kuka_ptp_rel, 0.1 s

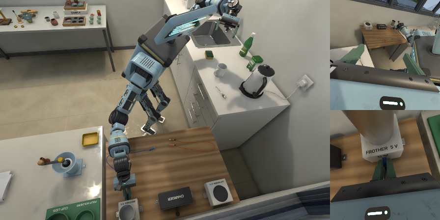R joints 12 54 50 71 -138 62 5, 326 -869 40, 42 -50 -75, -77 -64 0, 10. L joints 9 118 43 105 -3 61 -54, 414 199 494, 9 -92 -39, -99 -13 8, 110. Torso joints 405. Base. Camera 490 -896 1044, -21 53 -82, 89 46 7

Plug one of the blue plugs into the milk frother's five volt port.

R: PTP_REL {A1 0.42, A2 -0.19, A3 0.15, A4 -0.02, A5 -0.32, A6 0.29, A7 -0.28}
R: GRIP(26.5)
